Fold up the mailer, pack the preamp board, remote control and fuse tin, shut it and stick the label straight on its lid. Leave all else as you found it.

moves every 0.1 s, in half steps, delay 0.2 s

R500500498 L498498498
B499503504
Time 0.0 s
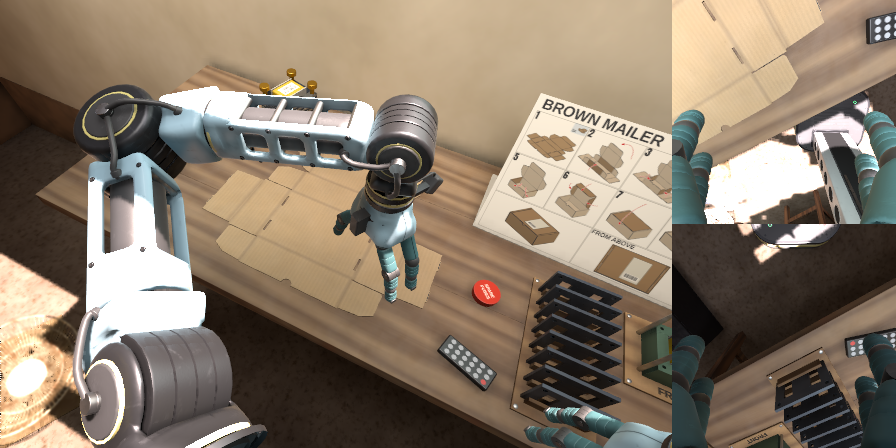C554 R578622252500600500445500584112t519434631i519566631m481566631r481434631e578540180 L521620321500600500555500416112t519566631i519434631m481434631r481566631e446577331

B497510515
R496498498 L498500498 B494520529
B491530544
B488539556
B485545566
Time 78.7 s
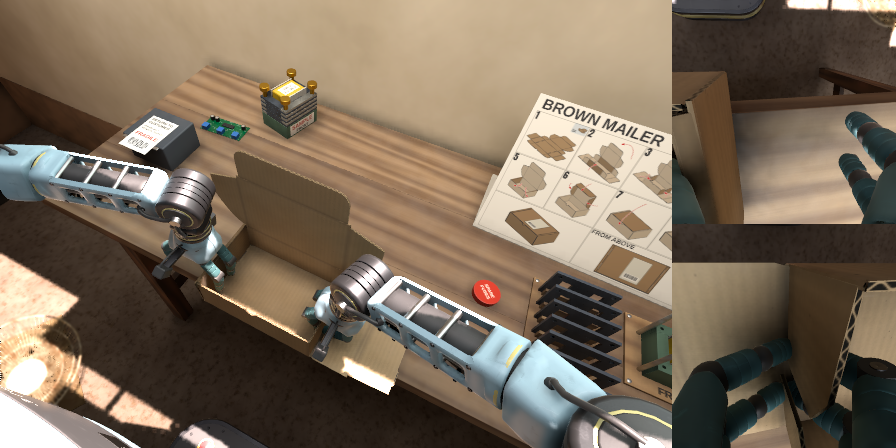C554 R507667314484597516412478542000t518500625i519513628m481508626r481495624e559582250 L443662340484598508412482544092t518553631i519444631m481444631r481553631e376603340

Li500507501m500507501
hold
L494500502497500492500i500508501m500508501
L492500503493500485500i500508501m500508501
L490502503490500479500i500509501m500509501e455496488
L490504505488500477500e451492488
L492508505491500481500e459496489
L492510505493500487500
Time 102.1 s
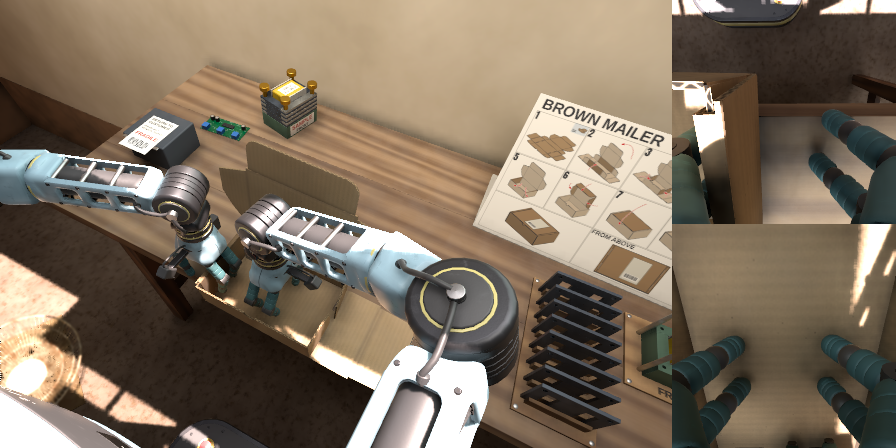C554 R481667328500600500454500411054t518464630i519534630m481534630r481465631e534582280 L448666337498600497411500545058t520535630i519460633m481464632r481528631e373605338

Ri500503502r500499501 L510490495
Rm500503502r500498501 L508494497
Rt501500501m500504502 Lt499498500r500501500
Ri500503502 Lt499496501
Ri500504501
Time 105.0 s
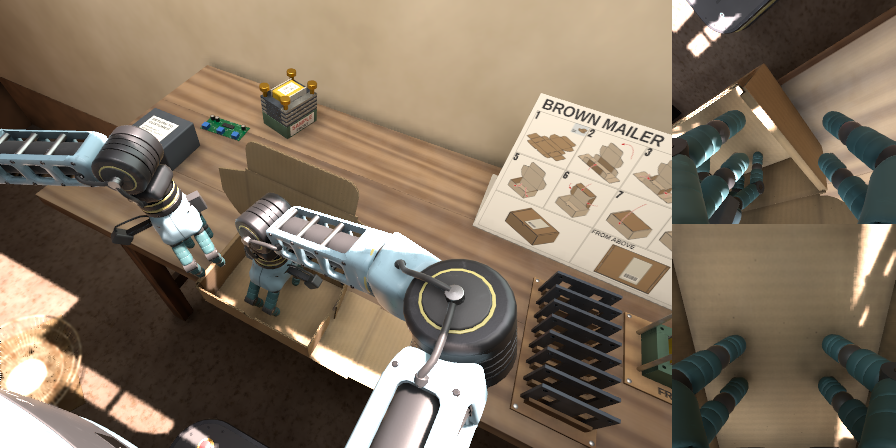C554 R481666328500600500454500411055t519465631i519536631m481535631r481463631e534582280 L449645336527596497467513593055t518536631i519464631m481464631r481536631e358599334

Rm500509501r500502500 L503516510516608453500
L503522510513590461500
Rt500495500r500502500 L503524508508558475500
L504526504
Rr500502500 L502526500
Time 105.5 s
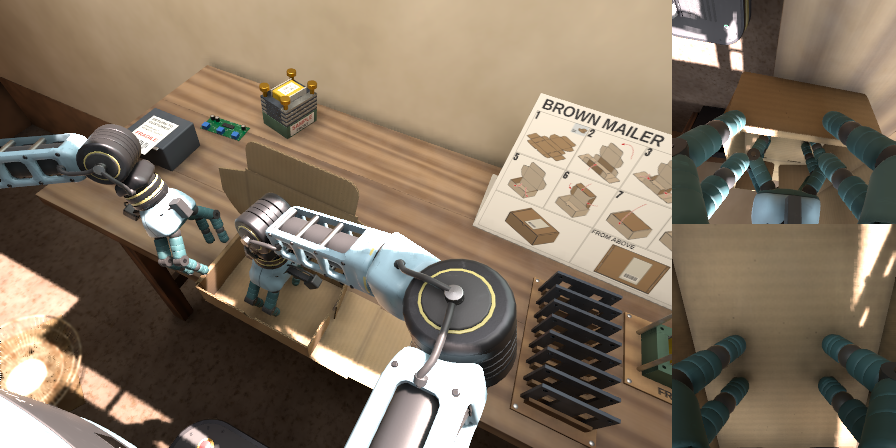C554 R481666328500600500454500411055t519465631i519536631m481536631r481464631e534582280 L450648337546586478540502592055t518536631i519464631m481464631r481536631e351602329

L502524498502502502500
L502520498505500510500
Rm500509501 L504522496510500521500e527498518
L506524496516500531500
Rt500498501i500508502 L506522496519500538500
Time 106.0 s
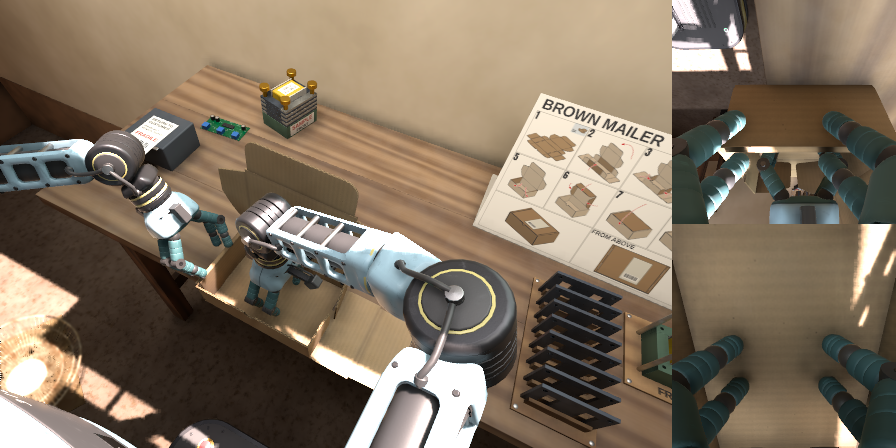C554 R481666328500600500454500411057t518463631i519535631m481535631r481464631e533583280 L450651337546586477546499589055t518536631i519464631m481464630r481536631e352602330

Rm500510501r500503501 L506522498521500542500m500499502
Rt500499501 L504522498517500535500
Ri500510501 L504524500512500525500m500499503r500499502
Rt501500500r500502500 L502514500
Rt500502500i500499500m500498500r500505500 L500496502502500504500m500498503
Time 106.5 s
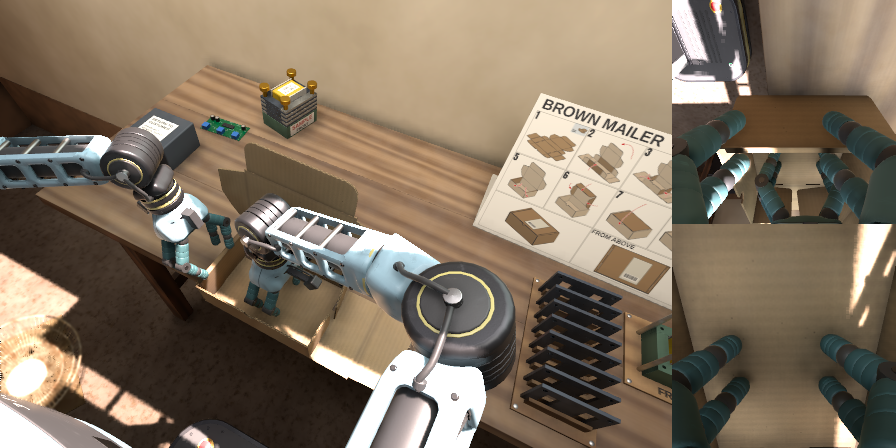C554 R481666327500600500454500411056t518462632i519535631m481536632r481464631e533583280 L450650337527595487546500589055t518536631i519464631m481465629r481537630e361601335

Rt500506499i500492499m500490499r500510499 L500486502500500500500m500498503r500499502
Rt500509499i500486498m500484498r500514498 L500486500r500498501
Rt500508499i500488498m500486498r500512498 Lr500499500
Ri500491499m500489499r500510499 L502494498m500501499r500500499
Rt500503500i500496500m500494500r500502500
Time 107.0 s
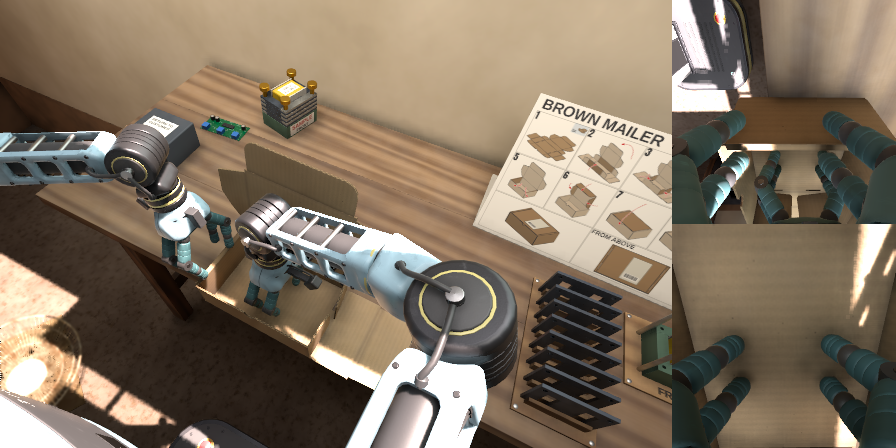C554 R481666327500600500454500411051t519467631i519534631m481535631r481467631e534583280 L450648337525596487546500589055t518536631i519464631m481463633r481536632e361600335

Rt500502501i500501501m500497501r500496501
Rt500501501i500503501m500498501r500495501 Lm500500499
Rt500500501m500499501r500494501
Ri500504501r500494501
Rt500499501m500500501r500494501 L502502502
Ri500505501
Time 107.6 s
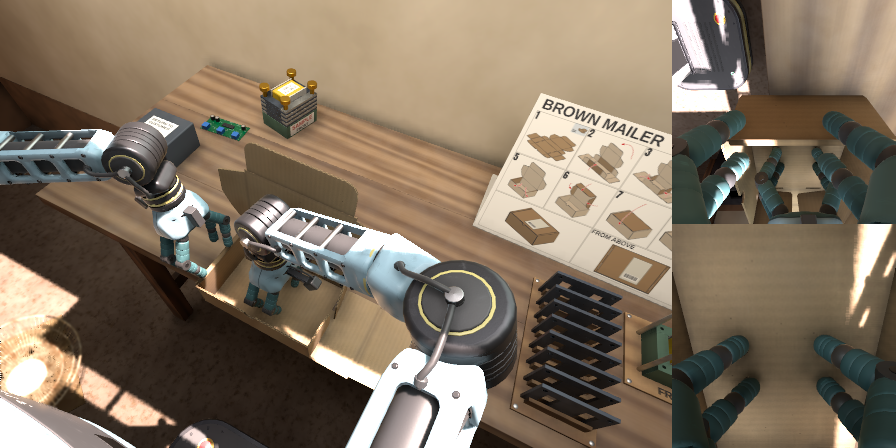C554 R481666327500600500454500411046t519467631i519530630m481534630r481471630e534582280 L450648337525596488546499589055t518536631i519464631m481464631r481536631e361600335

Rt500498501
Rr500495501
hold
Rm500500501
R504522496
R504506496e498492500 L504496500
R504482494r500495500e502482496 L504490500
R505440492i500505501 L502484498
R505394488500502502500t500498500r500497500 L506478494
R514370477500512506500t500498499i500503500m500502500r500497500 L533472485
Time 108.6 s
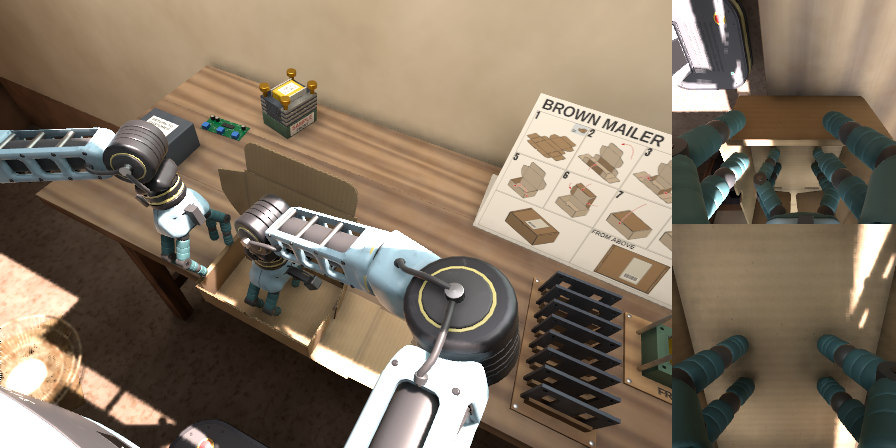C554 R482664327500600500454500411052t518466632i519533631m481534631r481467631e534580279 L450647338525596487546500589055t518536631i519464631m481464631r481536631e361599336

R531374464497528512500i500502500 L568466477502500504500
R565408443496556524500t500499500 L599472468507500515500
R594444425493582536500 L613484461514500527500
R613474411493600544500 L618500455519500534500
R618488403490606547500 L612516455521500536500
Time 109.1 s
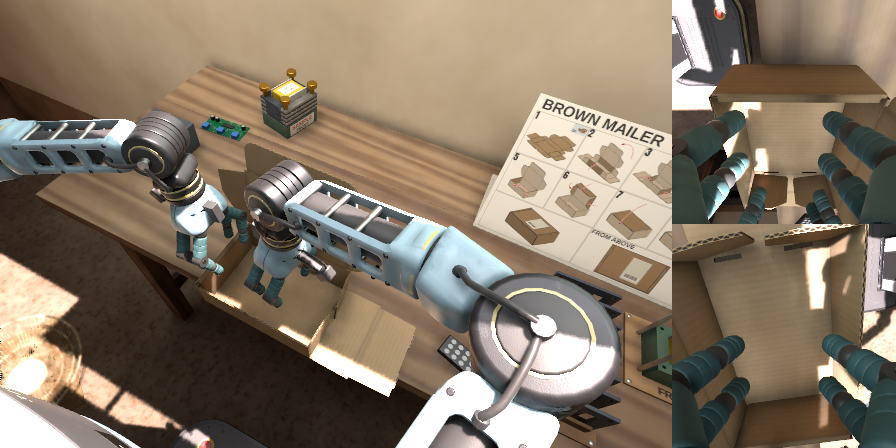C554 R490643320490599501433493426056t518464631i519536631m481536631r481464631e547571265 L463642334518598490546501589055t518536631i519464631m481464631r481536631e378598341

R612506401490608549500 L583546466518500528500
R606524400490610549500 L550580482
R600542404490610549500 L520606496506498506500
R596554405490610549500 L506614504
R592562405492602552500 L500600504
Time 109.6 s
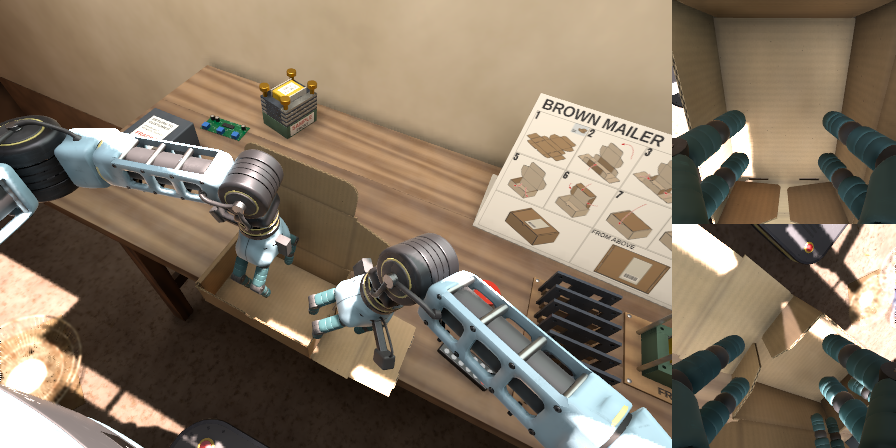C554 R513644301461591514408462492056t518464631i519536631m481536631r481464631e565582224 L479652329500600499546501589055t518536631i519464631m481464631r481536631e403599341

R590568399498592556500e435572304 L498580504
R581574394511568565500e421558329 L496558500
R569582395527546570500e428538374 L496540500
R555598412535528565500e464516445 L496524500
R547616438534518553500e514496521
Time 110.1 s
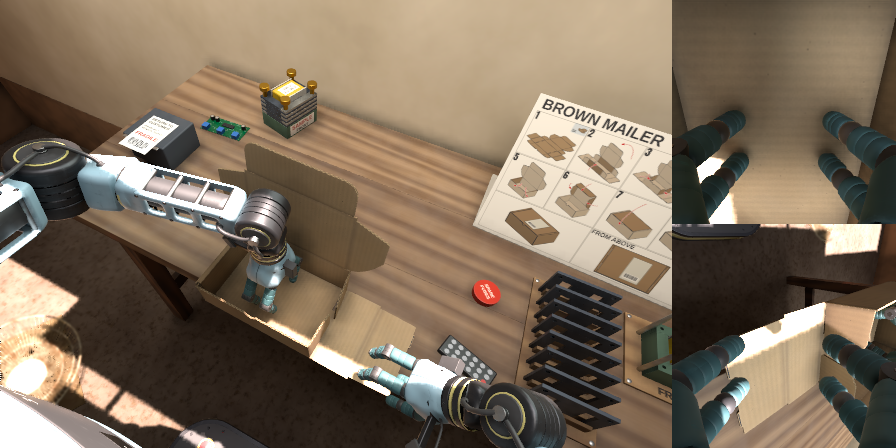C554 R530658281442569543442427538056t518464631i519536631m481536631r481464631e554596185 L480666329500600500546500589055t518536631i519465631m481464631r481536631e404605339

R538632473525512536500e555494595
R526636502517508519500e567500638 Li500498501
R515602513e547510612
R505558512e523512564
R499520508500502498500e506506521
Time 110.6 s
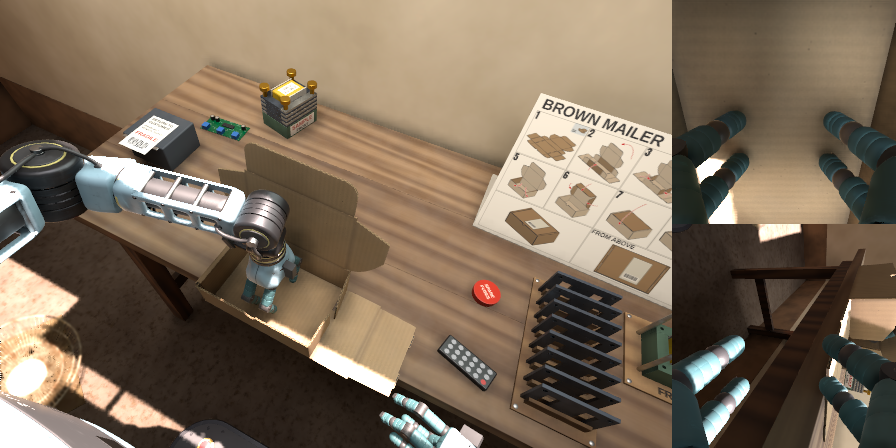C554 R537681275431542559468409527056t518464631i519536631m481536631r481464631e561596201 L480666329500600500546500589055t518536631i519464630m481464631r481536631e404605339

Li500499501m500500501
hold
Lr500500501
R485496511t500503500i500495500m500495500r500505500
R460490527t500512498i500481497m500481497r500519497
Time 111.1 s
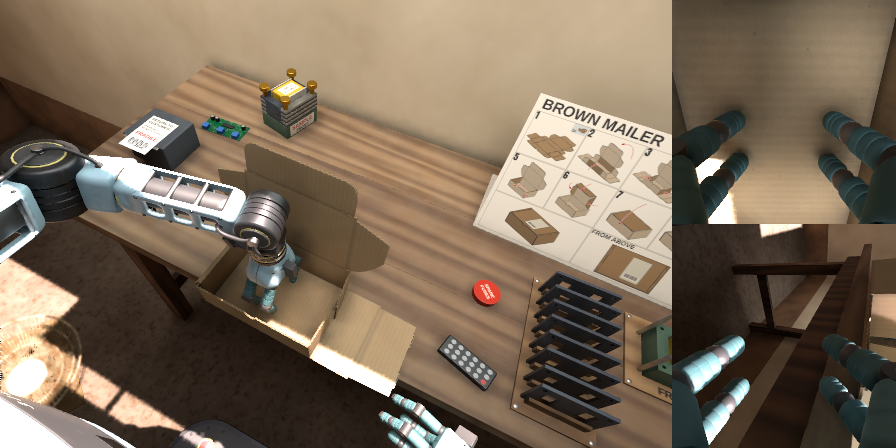C554 R537684275432542559468409528056t518464631i519536631m481536631r481464631e562597203 L480666329500600500546500589055t518536631i519464631m481464631r481536631e404605339

R449466536500494500500t500506499i500492499m500492499r500508499 Lt500501501m500500501
R461432531500484502500t500499500i500502500m500502500r500498500 Li500499502r500501501
R474402524500474500500
R474386524500468500500m500508501r500494501 Li500498502
R462386529500468500500m500506501
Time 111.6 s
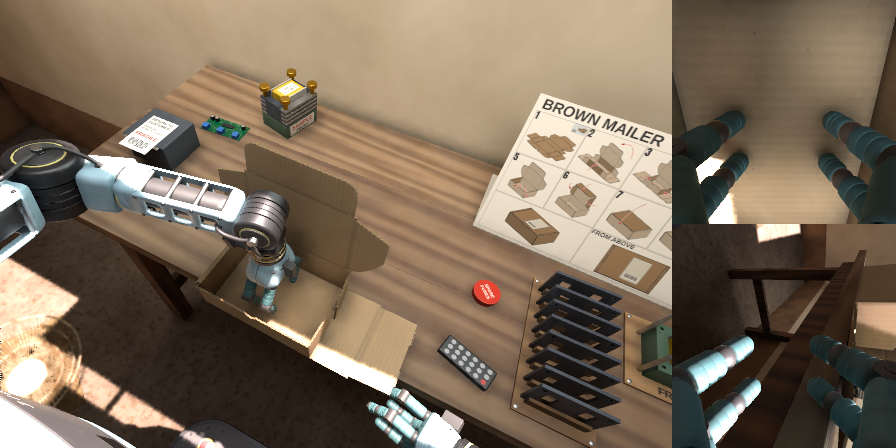C554 R530675280428542555466409525046t518468631i519530631m481529631r481470630e561595200 L480666329500600500546500589055t519536631i519464631m481464631r481536631e404605339

R447394536500474500500 Li500498501m500500501
R435406541500482500500
R420418546498490498500m500503500
R412432549498496496500 Li500497501
R406446551496498494500
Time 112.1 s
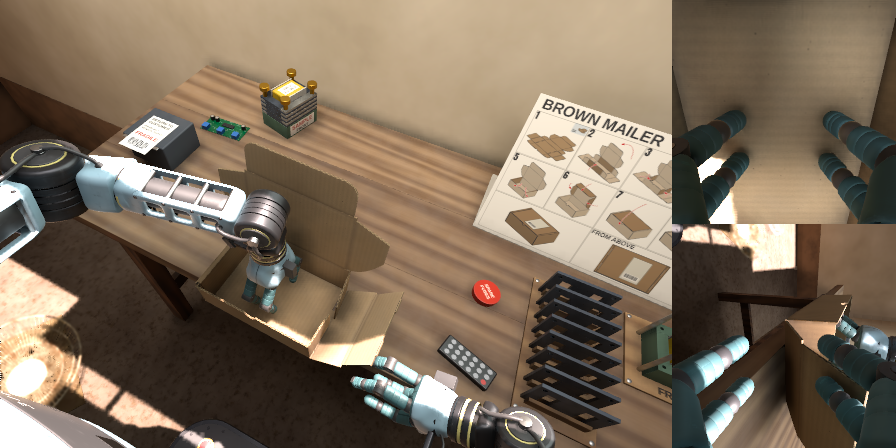C554 R520655287420543542461410520049t518467631i519532631m481533631r481468631e560594197 L480666329500600500546500589055t519536631i519465631m481464631r481536631e404605339

R408462549495500492500
R416478546493500489500m500502500
R427494538489500481500e516498555 Le500510498
R437506533484500471500
R448516526476500454500m500501500
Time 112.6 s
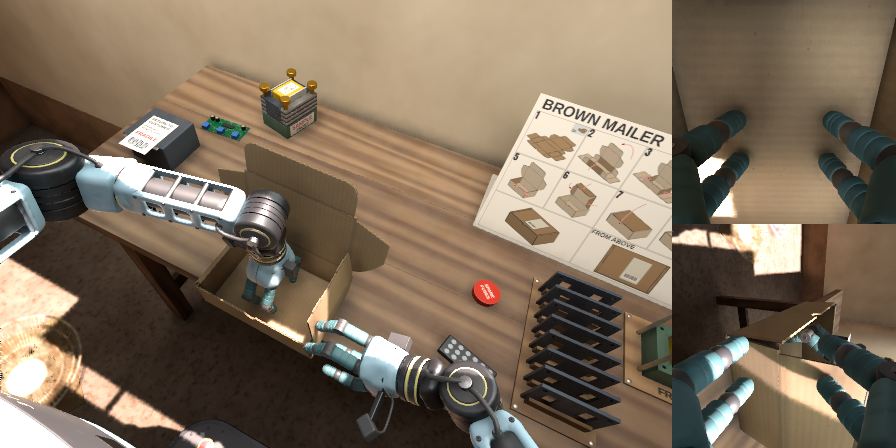C554 R502647296424551539455414524049t518467631i519532631m481534631r481468631e563592206 L480666329500600500546500589055t519536631i519465631m481464631r481536631e404605339

R458524521469500439500
R471530518464500429500 Lr500501500
R481538515462500425500 Li500496500
R487538513466502429500
R491534511471502441500m500499500e469444636
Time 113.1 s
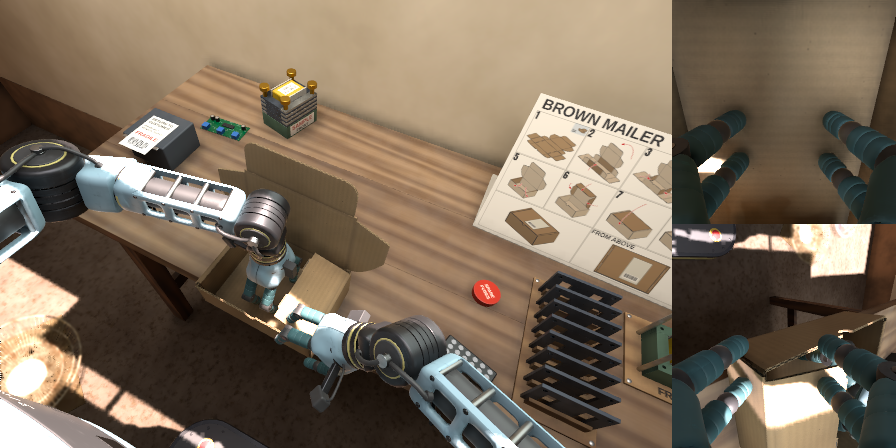C554 R494653299450583524426444538050t518467631i519533631m481535631r481466631e565586227 L480666329500600500546500589055t519536631i519464631m481464631r481536631e404605339

R485528509476498454500m500499500e454426627
R484526505477496460500m500499501e403350637
R490528503477498458500m500499501r500502501e334296645
R506532506480504454500m500498501r500506501e305312629
R513526509487506463500r500509500e345382584 Lt500502500
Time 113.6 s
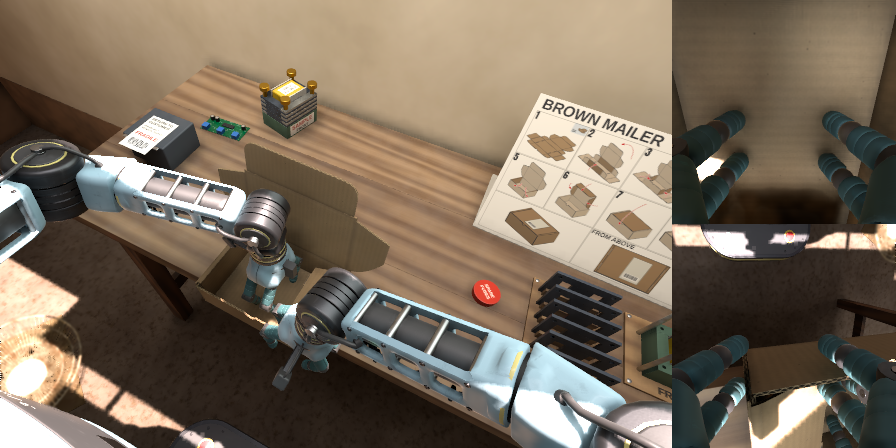C554 R491659300481598507412479543050t518467631i519533631m481535631r481460631e551564255 L480666329500600500546500589055t519535631i519464631m481463631r481535631e404605339

Rr500509500e412450543 L496524500500500500500r500502500
R510506505m500497500r500508499
hold
Rr500506499
Li500496501
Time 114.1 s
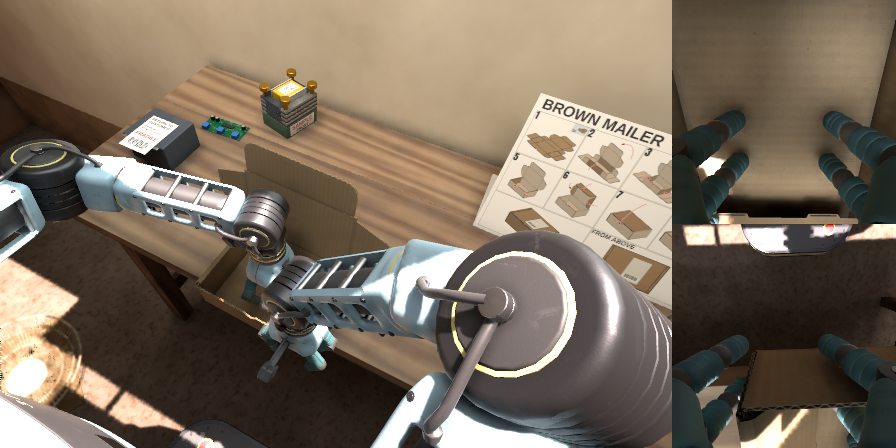C554 R493662300497600502411496546050t518467631i519533631m481535632r481467631e531549266 L480666329500600500546500589056t519536631i519464631m481464631r481536631e404605339

R510506501498496498500m500496499
R526514498496486496500m500495499 Lm500500501
R539520495494478494500 Lt500502501m500500501
R543520491496474494500m500495499r500501500 Lm500499500r500501501
R539514491498478496500m500495499r500497500 Lm500499500
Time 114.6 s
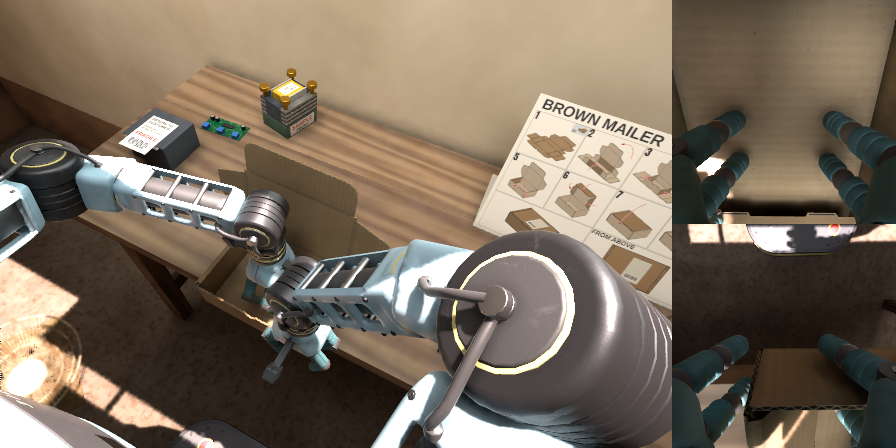C554 R496664300498600501409498540050t518467631i519533631m481534631r481471631e533550266 L480666329500600500546500589056t519536631i519464631m481464631r481536631e404605339

R529506490r500496500 Lm500500501
R523500492m500494499e521506484 Lm500500501
R517496493e521504484
R515494493e519504483
R510494495m500488499
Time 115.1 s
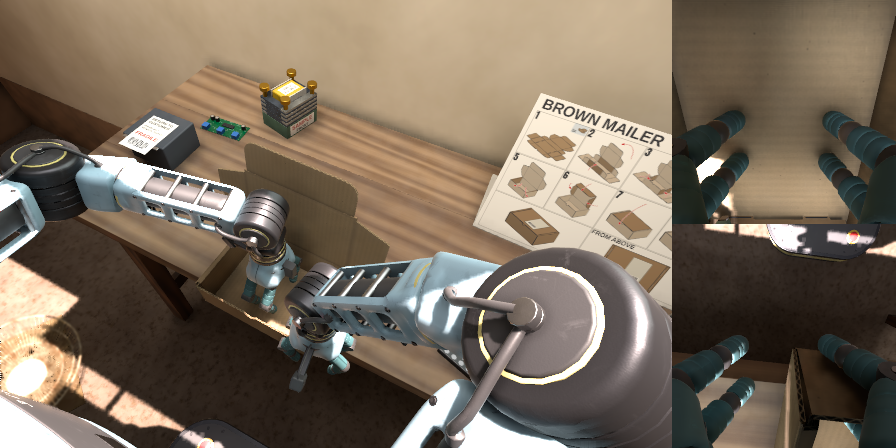C554 R501665298500600500405500531050t518467631i519533631m481538631r481468631e537552263 L480666329500600500546500589056t519536631i519464631m481464631r481536631e404605339

R510494495m500486499 Lr500502500
R508494495m500483499
R510494495m500481498 Lt500503500
R510494495m500479498 Lm500501500
R510496495m500477497
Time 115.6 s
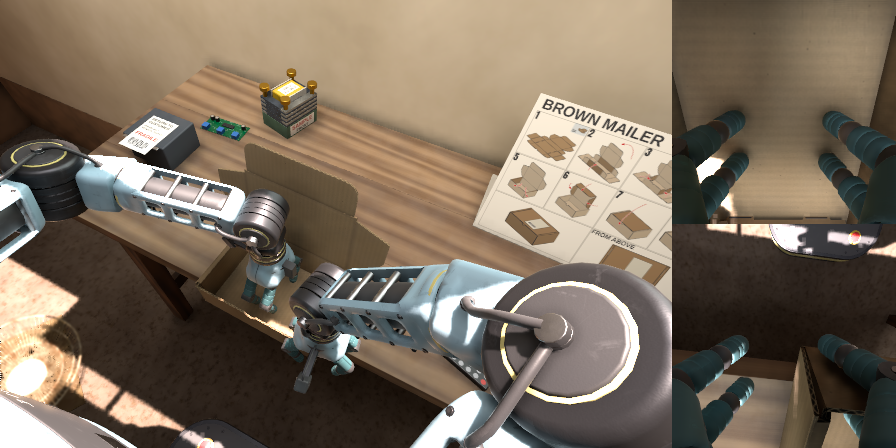C554 R503664298500600500405500531050t518467631i519533631m481542631r481468631e538552261 L480666329500600500546500589056t519536631i519464631m481464631r481536631e404605339

R511496493m500475497 Lt500503501
R511494493m500473496e513502487
R513494493m500471495
R513494493m500469495
Rm500468494
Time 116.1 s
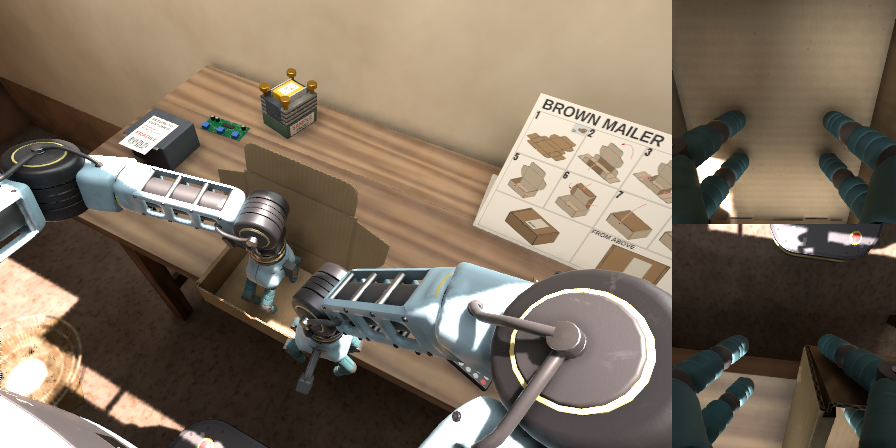C554 R504663298500600500405500531050t518467631i519533631m481543632r481468631e540552260 L480666329500600500546500589056t519536631i519464631m481464631r481537631e405605339

Rm500466493
R508498495m500465492
Rm500463491 Lm500500501
Rm500462490 Li500496502r500500501
Rm500461490
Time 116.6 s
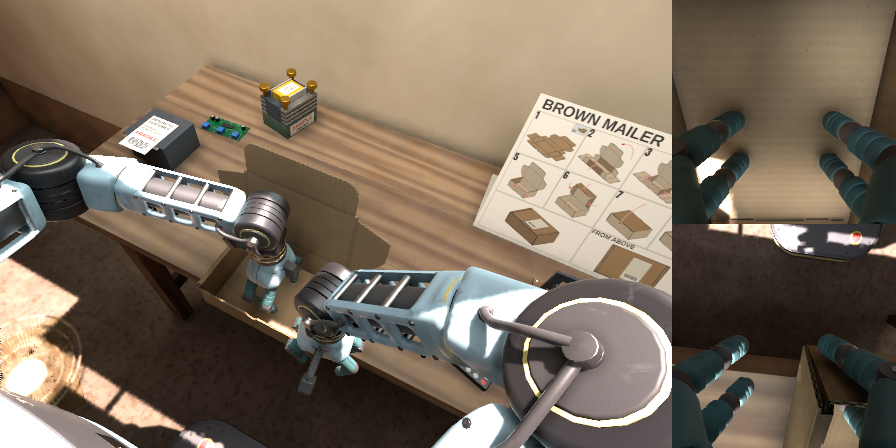C554 R504662297500600500405500531050t518467631i519533631m481542632r481468631e541552259 L480666329500600500546500589056t518536631i519464631m481464631r481537631e405605339

Rm500462489
R506498496 Lm500499500
Lr500499500
Lt501504500i500496501
R506496496m500473490
R508494497e515506487
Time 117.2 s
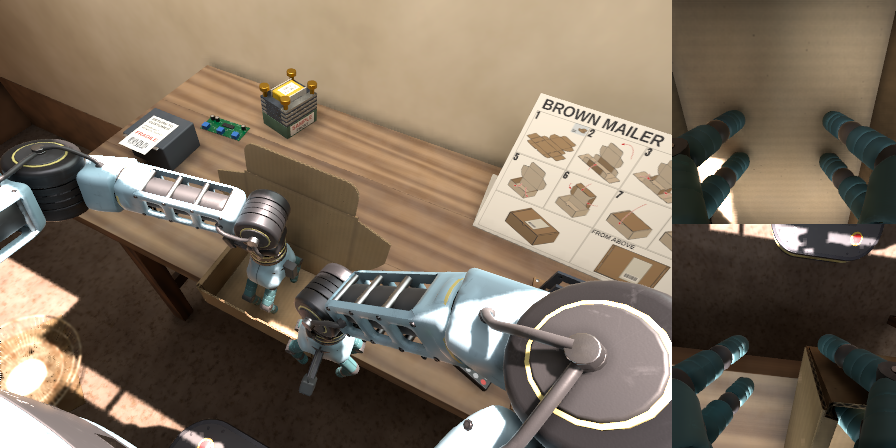C554 R504663297500600500405500531050t518467631i519533631m481529631r481468631e541552259 L480666329500600500546500589056t518536631i519464631m481464631r481537631e405605339

R508492497m500474491e519510483 Li500497501r500499500
R508492497e523514484
Rm500475491e517510485
Rm500476492 Lt500502500r500499500
L492524501
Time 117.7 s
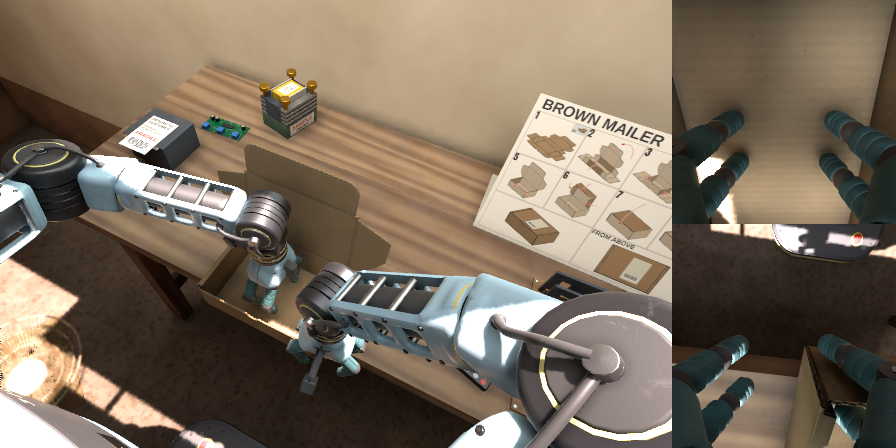C554 R505662297500600500405500531050t518467631i519533631m481530631r481468631e543554258 L480666329500600500545500589058t519537631i519463631m481464631r481537631e405605339

Rm500477492 Li500498501
hold
Rm500478493 Lr500498500
R504498496 Lt499501501
R502506496m500479493e508508499
R502512498e512516501 Li500499501
R500516498m500480494e514522503
R500516500e512522505 Lt500500501
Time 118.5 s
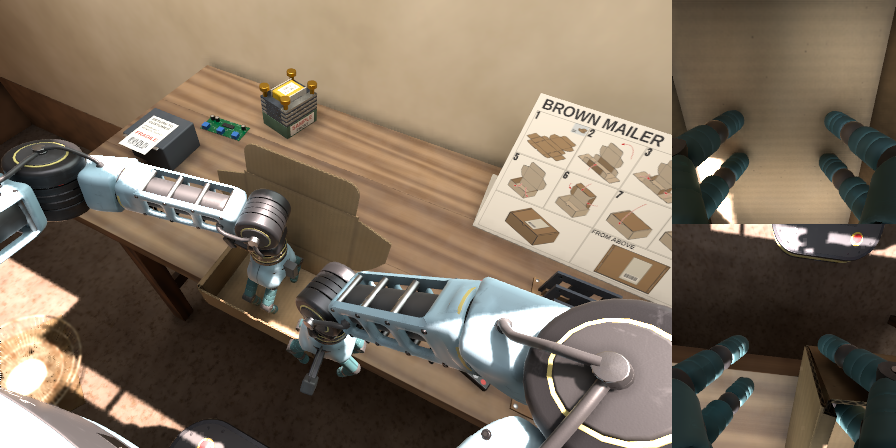C554 R505662297500600500405500531050t518467631i519533631m481529631r481468631e544555258 L480666329500600500545500589058t518537631i519463631m481464631r481536631e405605339

R496514502m500483495e509522507
R492512503m500485496e507522511
R485510507m500487498e503522514 Lr500500501
R481506509m500490499e501520514 Lt501499500r500501500
R485504507m500494500 Li500500501
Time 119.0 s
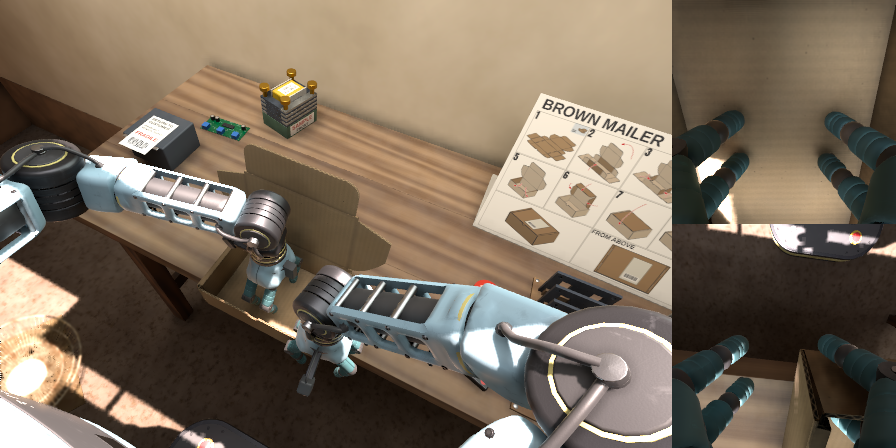C554 R503664298500600500405500531050t518467631i519533631m481523628r481468631e546560259 L480666329500600500546500589058t518537631i519463631m481464631r481535631e405605339

Rm500499501
Rm500504502 Lt501499500
Rm500507502
Rm500511502 Lt501498501m500499501
Rm500511501 Lr500502501
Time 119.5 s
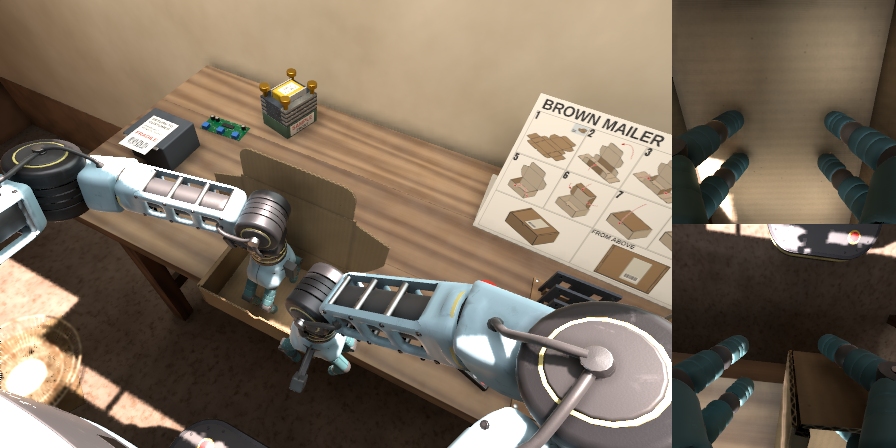C554 R501665298500600500405500532050t518467631i519533631m481520629r481468631e546561260 L480666329500600500546500589058t519537631i519463631m481464631r481535631e405605339

Rm500509501 Li500501502
hold
R498500504 Lt500498500i500502501
hold
Rm500501500
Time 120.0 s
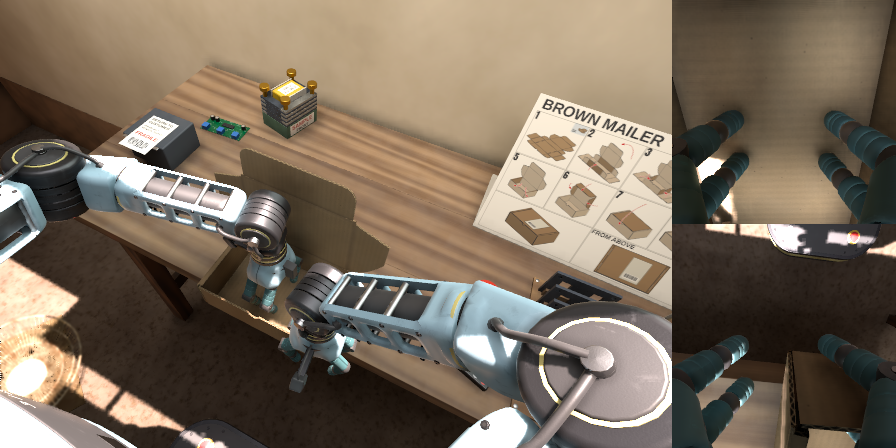C554 R501665298500600500405500532050t518467631i519533631m481532631r481468631e546561260 L480666329500600500546500589058t519537632i519463632m481464631r481536631e405605339

hold
Lt500497500
hold
Rt500498500i500503500m500503500r500497500 Li500503501
R504470502t500497500r500496500e518502477 Lm500499500r500502500
R510428503500502500500i500503500m500503500e528492452
R516398505504490502500 Li500503500
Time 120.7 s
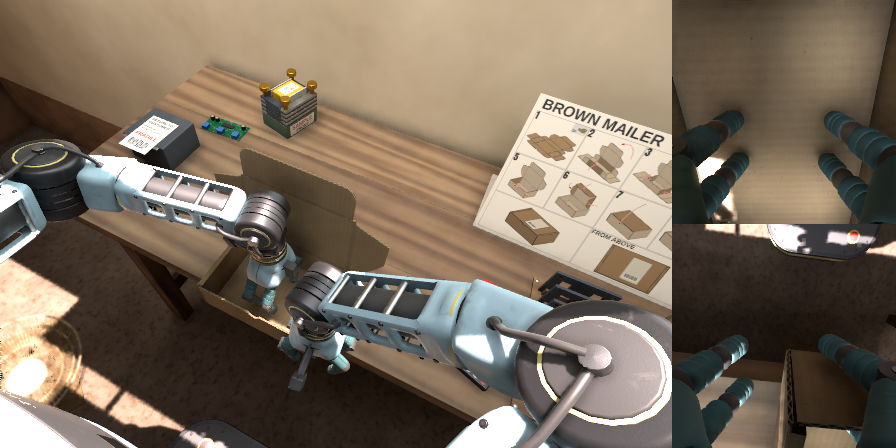C554 R501664299500600500405500532053t518465631i519534631m481534631r481466631e546561260 L480666329500600500546500589058t519537631i519463631m481464631r481536631e404605339

R517392509510470505500 Li500504500
R517416515521442510500e543508417 Lt500496500
R519448520531418513500e555544414
R520478524539400515500e559568412
R520496524543392517500e555588414 Li500504501
